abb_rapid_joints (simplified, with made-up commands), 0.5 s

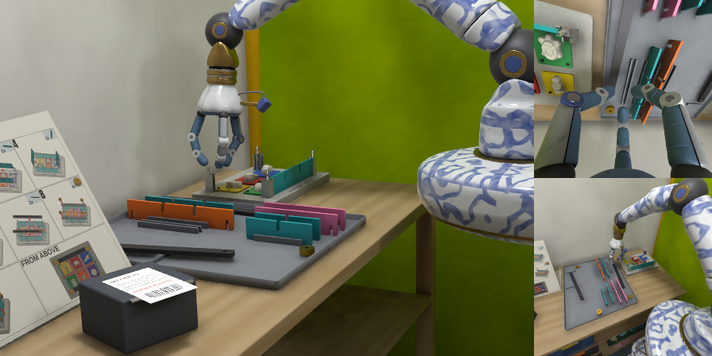R joints 4 48 21 77 -9 54 -55, 615 120 911, 3 16 -99, 34 93 16, 31, tips 0 -22 146, 19 11 146, -23 13 147. Torso joints 538. Base. Camera -255 1605 1286, 44 -87 -24, -89 -45 -4
MoveAbsJ [4.0,48.3,21.4,77.2,-9.3,53.8,-54.5], v10, fine, tool0;
g_MoveTo 31.0;
Set_thumb [0.0,-22.0,146.3];
Set_index [19.1,11.0,146.5];
Set_middle [-23.0,13.3,146.7];
Set_torso [537.6];
Set_base [0.0,0.0,0.0];

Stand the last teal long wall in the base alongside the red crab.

MoveAbsJ [-2.2,60.6,25.1,59.4,-13.8,61.2,-68.2], v200, fine, tool0;
g_MoveTo 28.2;
Set_thumb [0.0,-21.4,146.5];
Set_index [19.2,11.5,146.4];
Set_middle [-20.1,11.3,146.7];
Set_base [0.1,0.2,0.0];
